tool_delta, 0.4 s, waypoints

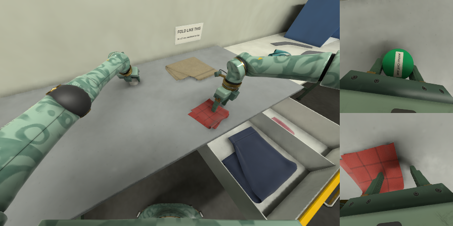R 249 417 391, -3 100 -1, 81 3 59, 72. L -229 417 620, -1 83 56, 100 0 1, 55. Base. Head 0 50. Camera 1278, 0 77 64, 100 0 0

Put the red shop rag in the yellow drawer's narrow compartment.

R500500504 L500500500500501500494 B500500500
